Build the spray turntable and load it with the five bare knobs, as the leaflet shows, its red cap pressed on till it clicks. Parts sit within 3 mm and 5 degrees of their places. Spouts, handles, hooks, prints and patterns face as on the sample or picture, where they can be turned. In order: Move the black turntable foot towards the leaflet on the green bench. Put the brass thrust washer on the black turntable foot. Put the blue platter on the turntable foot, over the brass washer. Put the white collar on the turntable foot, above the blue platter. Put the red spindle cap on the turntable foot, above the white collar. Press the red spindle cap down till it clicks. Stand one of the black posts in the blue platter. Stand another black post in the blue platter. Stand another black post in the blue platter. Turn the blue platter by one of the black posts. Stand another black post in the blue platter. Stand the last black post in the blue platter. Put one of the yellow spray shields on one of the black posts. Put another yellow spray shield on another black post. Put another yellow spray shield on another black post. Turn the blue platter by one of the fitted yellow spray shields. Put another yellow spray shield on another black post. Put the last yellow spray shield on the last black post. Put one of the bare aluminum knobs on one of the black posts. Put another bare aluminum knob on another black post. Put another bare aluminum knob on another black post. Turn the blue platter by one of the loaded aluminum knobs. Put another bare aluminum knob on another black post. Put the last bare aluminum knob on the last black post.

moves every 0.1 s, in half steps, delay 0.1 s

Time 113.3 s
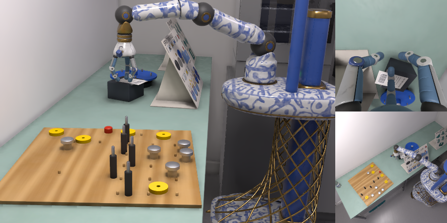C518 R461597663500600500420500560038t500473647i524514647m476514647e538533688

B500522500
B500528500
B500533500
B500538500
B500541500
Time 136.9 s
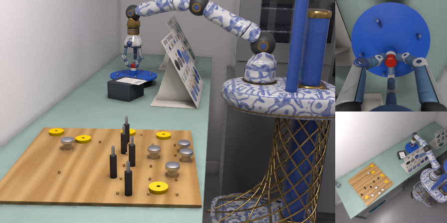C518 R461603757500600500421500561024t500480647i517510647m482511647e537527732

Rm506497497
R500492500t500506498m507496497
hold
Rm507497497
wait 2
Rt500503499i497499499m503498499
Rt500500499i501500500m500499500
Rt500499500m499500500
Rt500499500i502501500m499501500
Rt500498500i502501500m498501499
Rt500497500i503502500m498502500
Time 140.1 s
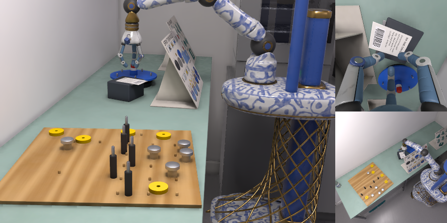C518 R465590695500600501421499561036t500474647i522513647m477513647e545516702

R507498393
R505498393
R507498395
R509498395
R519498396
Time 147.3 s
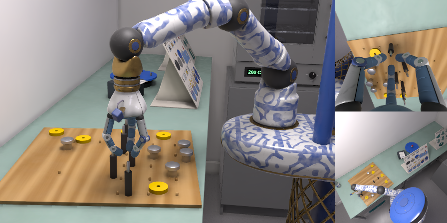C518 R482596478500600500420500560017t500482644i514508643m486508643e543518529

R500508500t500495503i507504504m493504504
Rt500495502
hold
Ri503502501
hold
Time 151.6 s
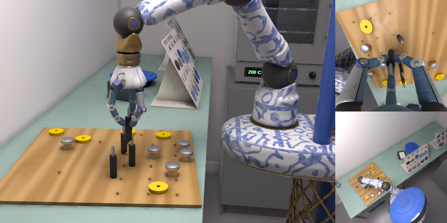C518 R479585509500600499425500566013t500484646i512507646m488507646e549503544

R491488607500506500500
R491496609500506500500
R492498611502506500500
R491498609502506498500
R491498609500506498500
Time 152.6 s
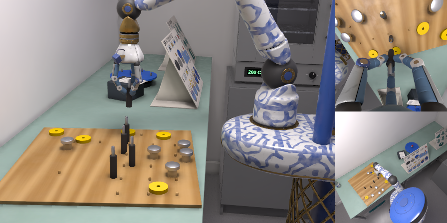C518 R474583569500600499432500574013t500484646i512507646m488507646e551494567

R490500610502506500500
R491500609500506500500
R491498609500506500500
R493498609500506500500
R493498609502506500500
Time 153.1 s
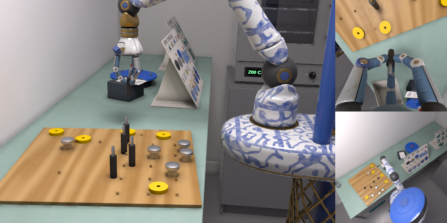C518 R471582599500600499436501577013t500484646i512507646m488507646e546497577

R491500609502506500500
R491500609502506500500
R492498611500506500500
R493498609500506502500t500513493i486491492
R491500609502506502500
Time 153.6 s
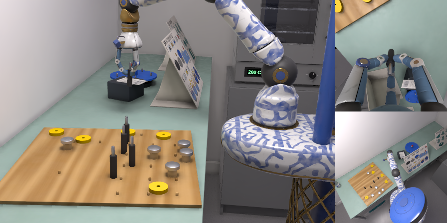C518 R468582630500600499441501581013t500484646i512507646m488507646e538504589

R491500609502506500500
R491500607500506500500
R492498603
R494498583502504500500
R495500558
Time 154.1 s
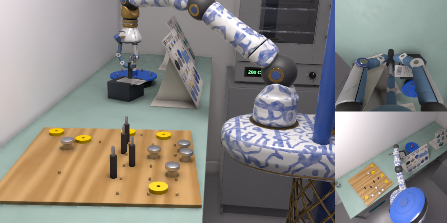C518 R466582659501600499445501583013t500484646i512507646m488507646e531520608

R496500530502502502500
hold
hold
R500498498
hold
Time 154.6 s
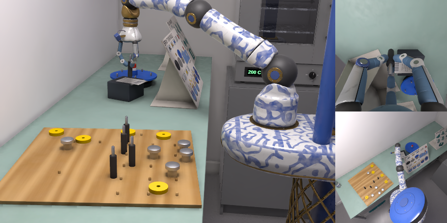C518 R465582664500600500446500584013t500484646i512507646m488507646e529527615

B500496500
B500489500
B500482500
B500475500
B500469500
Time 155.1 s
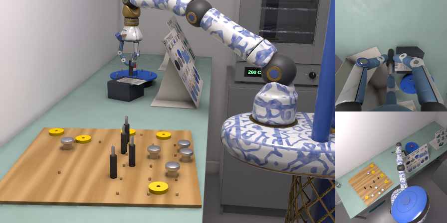C518 R466582670500600500446500584013t500484646i512507646m488507646e530526619

B500463500
B500457500
B500453500
B500449500
B500447500
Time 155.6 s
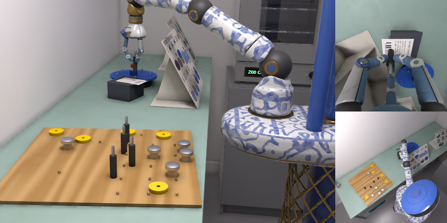C518 R468582692500600500446500584013t500484646i512507646m488507646e533526640

B500446500
B500445499
B500446499
Ri487491492m514488491 B500447500
B500450500
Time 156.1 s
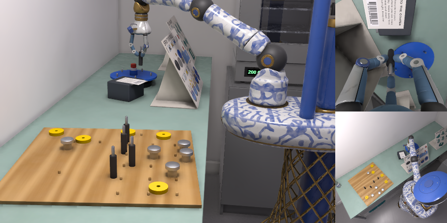C518 R472582723500600500446500584013t500484646i512507646m488507646e536526670

B500454500
B500458500
B500463500
B500469500
B500476500
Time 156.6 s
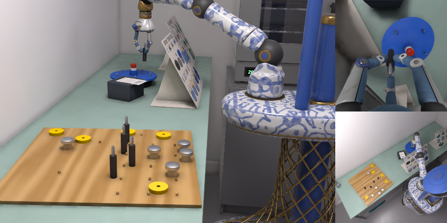C518 R475582748500600499446500584013t500484646i512506646m488507646e540527698

B500483500
B500491500
hold
hold
hold
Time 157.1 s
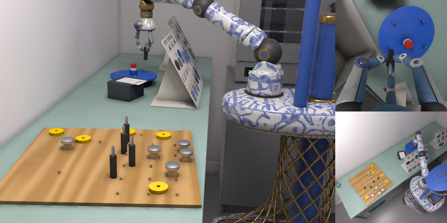C518 R476582752500600500446500584013t500484646i512506646m488507646e540527703

hold
hold
hold
R515512507
R530526513
R534540513
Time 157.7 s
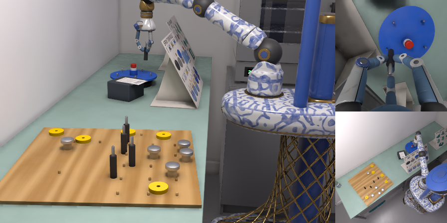C518 R478584753500600500446500584013t500484646i512506646m488507646e542523702

R527550510
R515544505500498498500
R506530501
R500518500
R498508500
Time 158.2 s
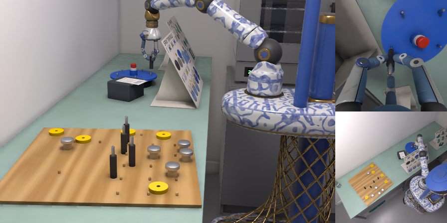C518 R483595755500600500445500584013t500484646i512506646m488507646e543522701

hold
R500500500
hold
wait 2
R500504498
R500510498
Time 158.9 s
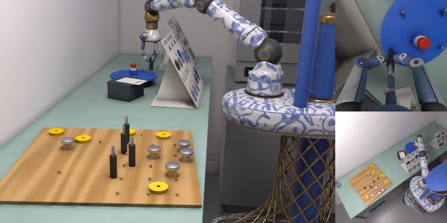C518 R483596755500600500445500584013t500484646i512506646m488507646e543522701

R500514500
R500514500
R500514500
R500514500
R500508500
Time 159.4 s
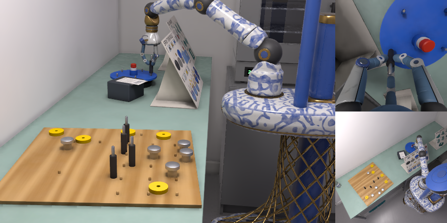C518 R483600755500600500445500584013t500484646i512506646m488507646e542523701

R500502500
hold
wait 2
R500512500
R500520500
R500516500
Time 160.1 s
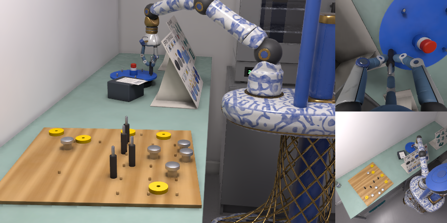C518 R483601755500600500445500584013t500484646i512506646m488507646e542523701

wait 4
Rt500507497i493496497m507494496
Rt500499500i499500500m501500500
Ri501500500m499500500
Rt500499500i501501500m499501500
Rt500498500i502501500m498501500
Rt500498500i502501500m498501500
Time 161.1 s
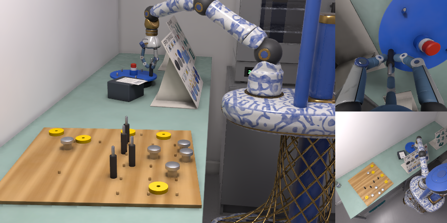C518 R483603755500600500445500584017t500482646i514507646m486508647e541524702

Rt500495500i506503500m494504500
Rt500497500i505503500m495503500
hold
hold
R500492500i500501500
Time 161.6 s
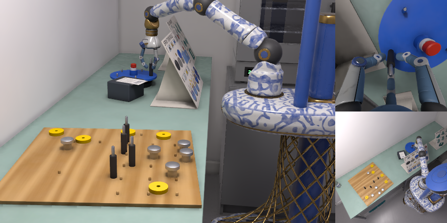C518 R483603755500600500445500584028t500478646i520510646m481511647e541524702

R500480500
R500462500
R502442498
R495432487
R483432466500498500500
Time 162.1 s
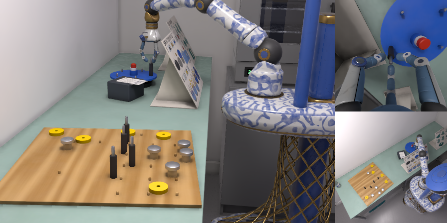C518 R483593754500600500445500584028t500478646i519511646m481511647e543522701

R472448439500496500500
R467476415500494500500
R470496401500494500500
R477502397500494500500
R482502394500494500500
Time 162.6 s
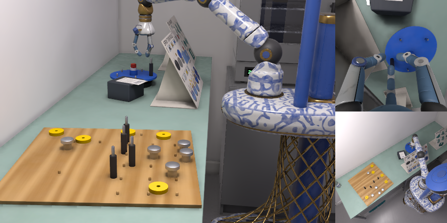C518 R475585734500600500442500581028t500478646i519511646m481511647e543515691

R484502392498494500500
R486504395498496500500
R486504397500496500500
R486502395500494500500
R486502395498494500500
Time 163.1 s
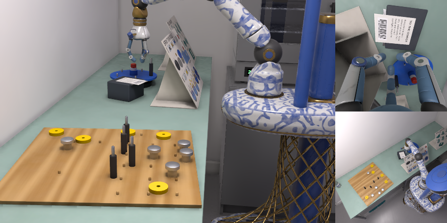C518 R471586701499600501437499578028t500478646i519511646m481511647e546506673

R486502395498494500500
R486502395500494500500
R488502393500494500500
R488502395
R492504396498496500500
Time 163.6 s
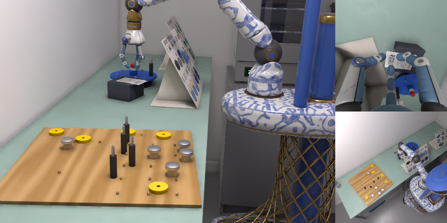C518 R468587675500600501433499575028t500478646i519511646m481511647e546505663

R499504393498494500500
R507502393500494500500
R515502395500494500500
R520502396498494500500
R522502396498494500500e516498454
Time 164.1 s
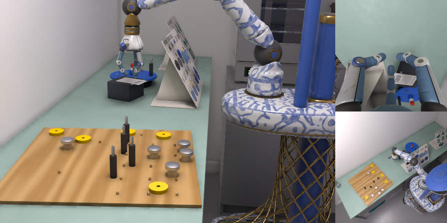C518 R470588645500600501430499571028t500478646i519511646m481511647e548505652

R522502396500494500500
R520502396500494500500
R520502398498494500500
R522504396498496500500
R523504394500496500500
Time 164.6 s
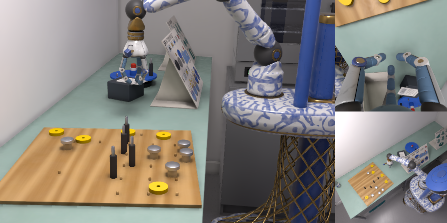C518 R476588617500600500426500567028t500478646i519511646m481511647e551506640

R522502396500494500500
R522502398498494500500
R522502398498494500500
R522504398500494500500
R520504398500494500500
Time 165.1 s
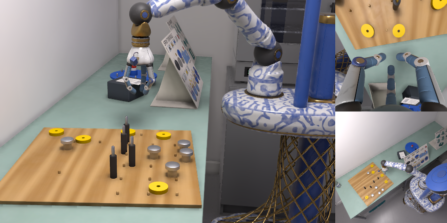C518 R482589588500600500423500563028t500478646i519511646m481511647e552511628

R517502412
R514502434498496500500
R511500459
R503500484
hold
